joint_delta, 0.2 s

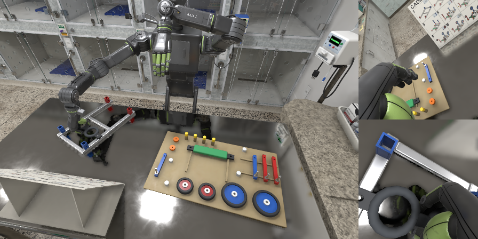R joints 67 42 -53 55 58 -93 41, 563 -397 15, -44 27 -86, 69 -51 -51, 0, tips 15 39 123, 23 53 124, 6 51 122, -10 42 54, -22 42 51. L joints 122 15 -81 99 87 -99 83, 426 -19 336, 0 0 -100, -100 0 0, 96, tips 15 12 123, 21 -106 124, 4 -106 125, -13 -107 122, -28 -104 102. Torso joints 439. Base. Camera 1151 177 725, -72 -10 -69, -15 99 1

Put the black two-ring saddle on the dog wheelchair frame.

R499500499499500501499504t500496500i500504500m500504500r500500501l500500500 L500500500499500500500500
